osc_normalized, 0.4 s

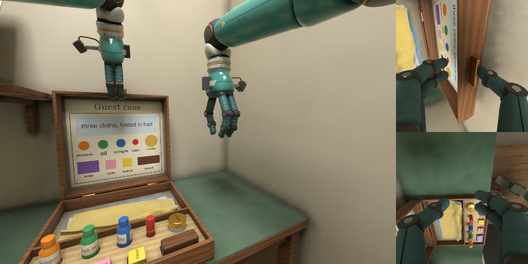R 626 -56 233, 0 -2 -100, -90 -44 0, 40, tips 0 -29 146, 12 28 147, -12 28 147. L 698 243 340, 44 17 -88, 81 35 47, 43, tips 0 31 146, 12 -30 147, -12 -30 147. Base. Head 0 7. Camera 200 0 279, 99 0 -12, 0 -100 0

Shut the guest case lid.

[0.000, 0.000, 0.000, 0.000, 0.000, 0.000, 0.37, 0.000, 0.000, 0.000, 0.000, 0.000, 0.000, 0.000, 0.000, 0.000, -0.055, -0.032, 0.010, -0.025, 0.034, -0.001, 0.33, 0.000, 0.000, 0.000, 0.000, 0.000, 0.000, 0.000, 0.000, 0.000, 0.000, 0.000, 0.000, 0.000, 0.000]
